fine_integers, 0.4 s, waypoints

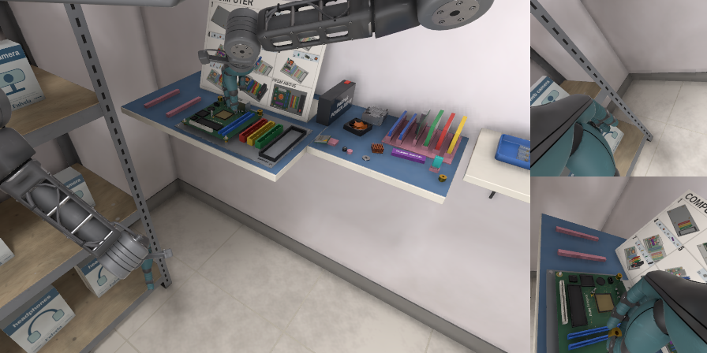R 360 -73 978, 0 0 -100, 92 38 0, 7, tips 15 35 124, 24 56 125, 6 57 125, -11 43 55. L 75 111 632, -1 0 -100, -88 -48 1, 96, tips 15 12 123, 21 -106 124, 4 -106 125, -13 -107 122. Camera -371 -267 1364, 76 11 -64, 15 -99 0
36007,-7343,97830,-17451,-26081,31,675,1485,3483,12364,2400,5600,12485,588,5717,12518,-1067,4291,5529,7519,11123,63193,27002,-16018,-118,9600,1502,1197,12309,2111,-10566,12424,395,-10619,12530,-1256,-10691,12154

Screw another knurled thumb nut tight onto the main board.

38229,3043,96633,-15752,-27175,7,0,1684,4583,11964,2285,5121,12306,574,5205,12303,-1070,4294,5522,7485,11141,63193,26993,-16014,-127,9600,1501,1196,12309,2111,-10564,12424,395,-10617,12530,-1256,-10691,12154
